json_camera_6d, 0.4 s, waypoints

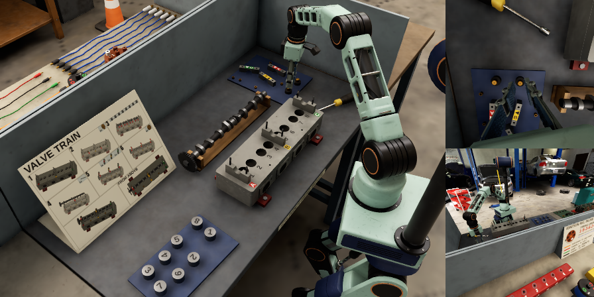R 265 -264 1753, 0 70 71, -34 67 -66, 25. Base. Camera 1140, 0 -70 -72
{"arm": {"position": [0.265, -0.264, 1.753], "rotation": [0.940, 0.240, -0.241, -0.340, 0.668, -0.662], "gripper": 0.025}, "base": [0.000, 0.000, 0.000]}

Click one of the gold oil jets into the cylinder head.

{"arm": {"position": [0.262, -0.250, 1.769], "rotation": [0.940, 0.242, -0.240, -0.340, 0.669, -0.661], "gripper": 0.026}, "base": [0.000, 0.000, 0.000]}
